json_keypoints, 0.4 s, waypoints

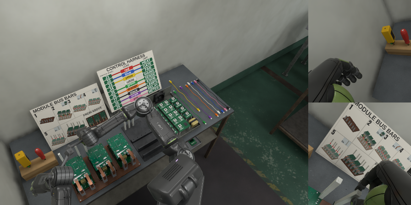R 580 -222 213, 4 -1 -100, 78 -63 4, 1, tips 15 35 125, 16 59 126, 6 44 65, -9 40 58, -22 41 53. L 539 79 381, 0 0 -100, -99 -14 0, 65, tips 15 -6 124, 21 -87 125, 4 -87 125, -13 -87 122, -28 -90 109. Base. Camera 92 278 1339, 13 -62 -78, -96 -27 5
{"right": {"points": [574.5, -220.7, 332.6, 571.5, -215.7, 212.3, 588.1, -229.1, 213.2], "thumb": [15.2, 35.3, 124.8], "index": [16.4, 59.3, 125.6], "middle": [6.3, 43.9, 65.3], "ring": [-9.4, 40.0, 57.9], "little": [-21.6, 40.6, 52.6]}, "left": {"points": [538.7, 78.9, 500.8, 496.3, 73.1, 380.8, 580.8, 85.1, 380.8], "thumb": [15.4, -6.5, 124.1], "index": [21.3, -86.8, 125.3], "middle": [4.0, -87.0, 125.2], "ring": [-12.9, -87.0, 121.9], "little": [-27.6, -89.5, 109.1]}, "base": [0.0, 0.0, 0.000]}

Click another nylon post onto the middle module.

{"right": {"points": [574.4, -220.3, 332.4, 566.6, -211.7, 211.9, 592.3, -232.4, 213.2], "thumb": [15.2, 27.3, 124.8], "index": [15.4, 66.3, 125.6], "middle": [6.3, 43.9, 69.9], "ring": [-10.4, 40.8, 63.4], "little": [-20.6, 38.6, 55.8]}, "left": {"points": [538.7, 78.9, 500.6, 496.1, 73.0, 380.6, 581.0, 85.1, 380.5], "thumb": [15.5, -6.3, 123.8], "middle": [3.7, -87.2, 125.1], "ring": [-12.9, -87.1, 121.9], "little": [-27.0, -89.4, 109.0]}, "base": [0.0, 0.1, 0.000]}
